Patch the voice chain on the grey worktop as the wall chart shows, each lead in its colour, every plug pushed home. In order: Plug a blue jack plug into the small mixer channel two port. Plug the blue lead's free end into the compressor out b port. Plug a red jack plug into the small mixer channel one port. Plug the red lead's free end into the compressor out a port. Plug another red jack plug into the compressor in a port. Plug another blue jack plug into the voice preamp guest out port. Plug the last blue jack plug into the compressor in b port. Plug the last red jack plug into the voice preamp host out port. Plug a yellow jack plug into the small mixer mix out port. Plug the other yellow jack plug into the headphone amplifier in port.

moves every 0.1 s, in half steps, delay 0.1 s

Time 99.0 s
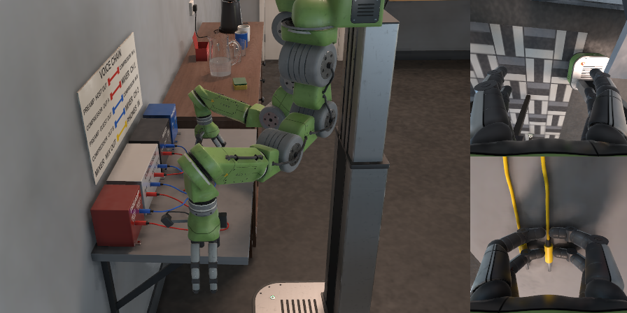C529 R470743687512599497405512528002t518489631i518508631m482514631r482486631e531685647 L479691467500600500502500600126t518574647i518426647m482426647r482574647e524654517

Rt500504500i500494500
Rt500505500i500494499
Rt500502498i500496497m500497499r500503499
Rt500509492i500485489m500486492r500514492
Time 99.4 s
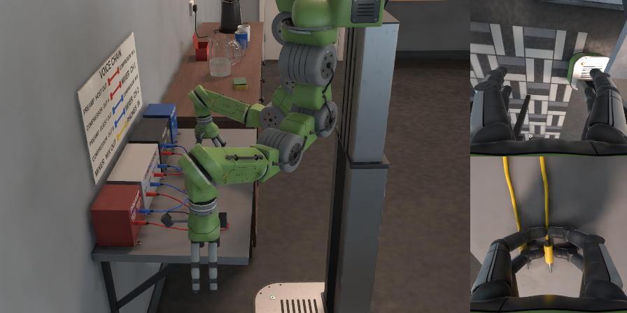C529 R470743687512599497405512528000t518491633i518506633m482514631r482486631e531685647 L479691467500600500502500600126t518574647i518426647m482426647r482574647e524654517

Rt500516487i500476480m500477485r500523485
Rt500519485i500472476m500474481r500526481
hold
Ri500473477
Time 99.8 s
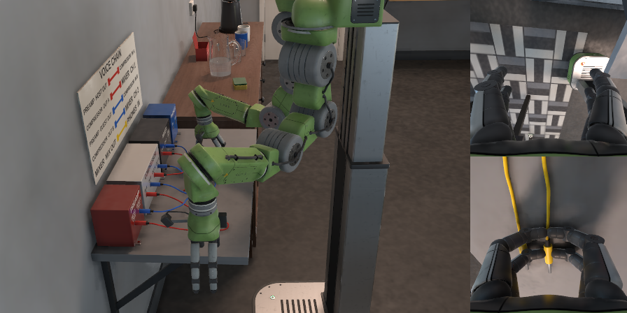C529 R470743687512599497405512528000t519492631i518505631m482511629r482488630e531685647 L479691467500600500502500600126t518574647i518426647m482426647r482574647e524654517

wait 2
R502478497
R501456496500494500500
R500446497500466503500
R498446496500436503500
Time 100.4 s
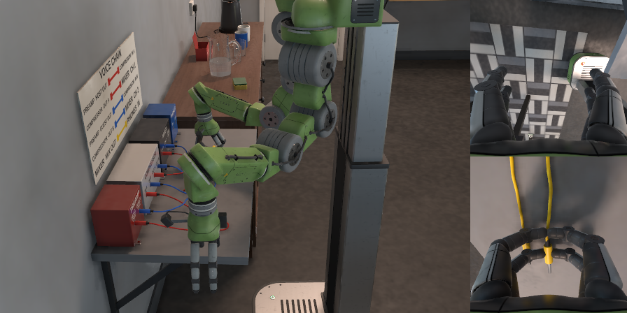C529 R470739687511599497404512527000t519492631i518505631m482511629r482488630e531684647 L479691467500600500502500600126t518574647i518426647m482426647r482574647e524654517

R496452499500418503500
R489458502499414504500
R483464507498412506500
R477470511498412503500
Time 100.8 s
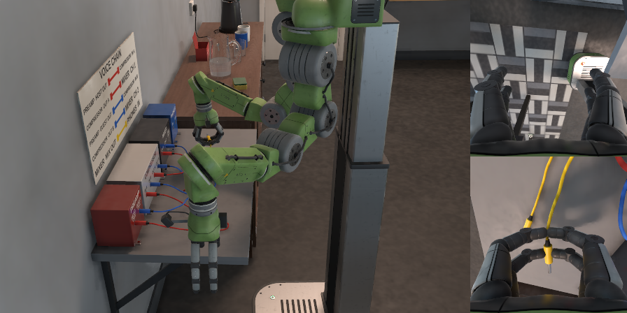C529 R469728688508600502404508473000t519492631i518505631m482511629r482488630e532681647 L479691467500600500502500600126t518574647i518426647m482426647r482574647e524654517

R471480516498412503500
R465486517496412505500
R464492516495412504500
R464500516495414504500
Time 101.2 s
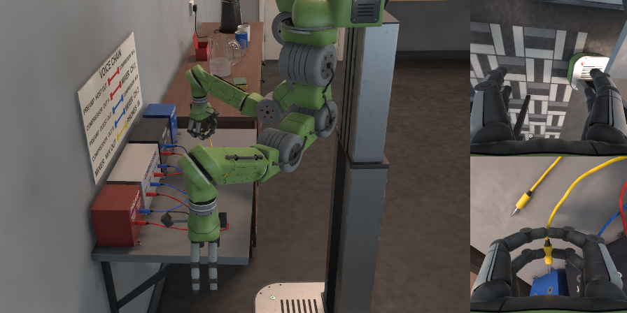C529 R462723692502600503440504420000t519492631i518505631m482511629r482488630e528678649 L479691467500600500502500600126t518574647i518426647m482426647r482574647e523654517

R462516512496428502500
R463528507497446500500
R469532502499470502500
R478526499
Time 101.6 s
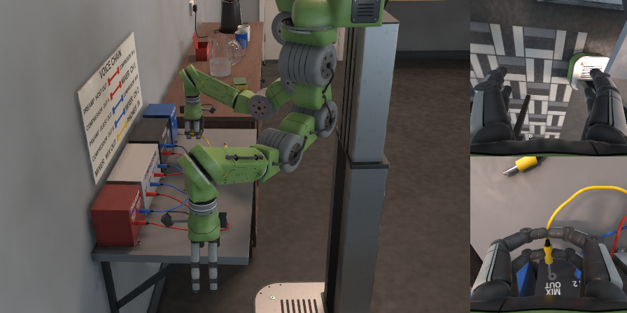C529 R454726695501600500488500401000t519492631i518505631m482511629r482488630e521676653 L479691467500600500502500600126t518574647i518426647m482426647r482574647e524654517

R490516497
hold
hold
hold
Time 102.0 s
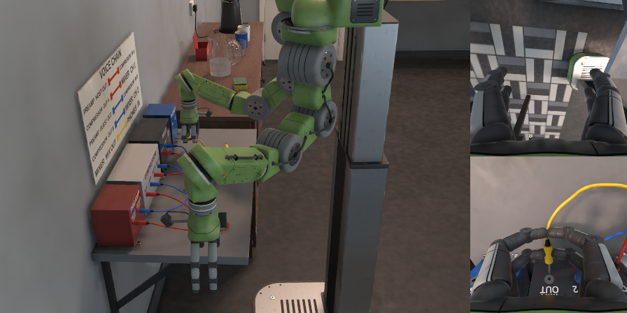C529 R450730696500600500493500400000t519492631i518505631m482511629r482488630e519676654 L479691467500600500502500600126t518574647i518426647m482426647r482574647e524654517

hold
R488500496500502497500
R475500497499504494500
R472498497
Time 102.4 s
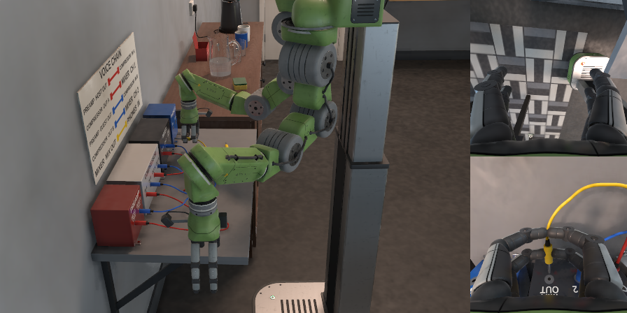C529 R449730696500600500492500400000t519492631i518505631m482511629r482488630e518676654 L479691467500600500502500600126t518574647i518426647m482426647r482574647e524654517

R474500498
R475500497
R475498497
R474498498
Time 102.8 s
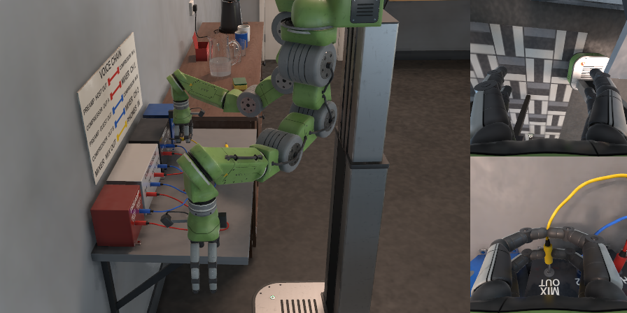C529 R443730696502600499490500400000t519492631i518505631m482511629r482488630e511674656 L479691467500600500502500600126t518574647i518426647m482426647r482574647e524654517

R471498499
R470498498
R467496498
R468498499
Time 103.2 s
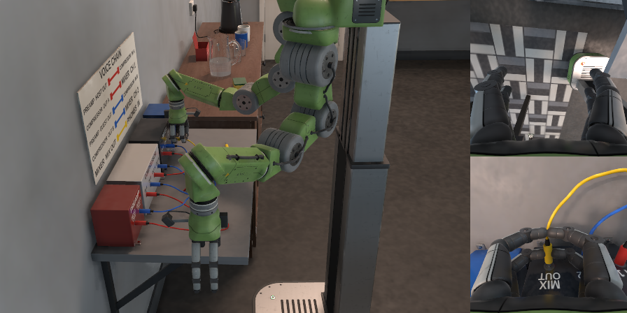C529 R439730696502600499490499401000t519492631i518505631m482510629r482488630e507672658 L479691467500600500502500600126t518574647i518426647m482426647r482574647e523654517

R482500497
R495498496
R504498495
R504498495
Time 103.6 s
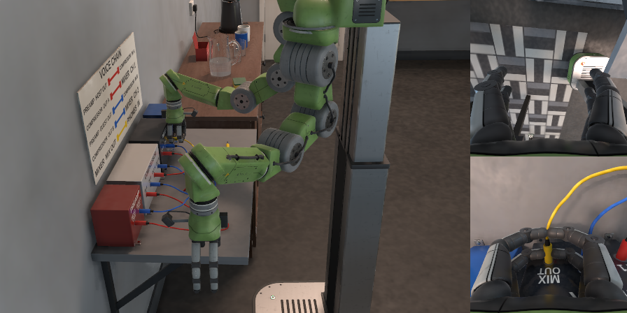C529 R437730696502600499490499400000t519492631i518505631m482510629r482488630e506672658 L479691467500600500502500600126t518574647i518426647m482426647r482574647e523654517

R502500494501500498500
hold
hold
R505498496500500500500
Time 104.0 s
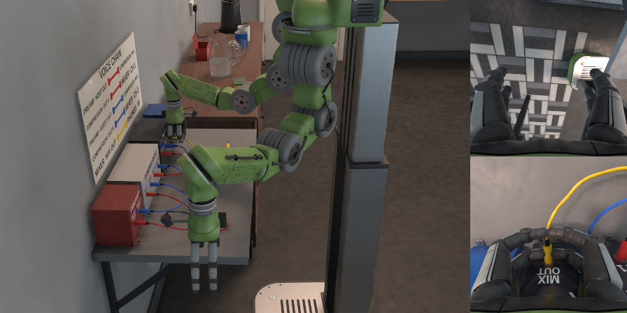C529 R437730696502600500490500401000t519492631i518505631m482510629r482487630e506672658 L479691467500600500502500600126t518574647i518426647m482426647r482574647e523654517

hold
hold
hold
Rt500517487i500474479m500477483r500525483
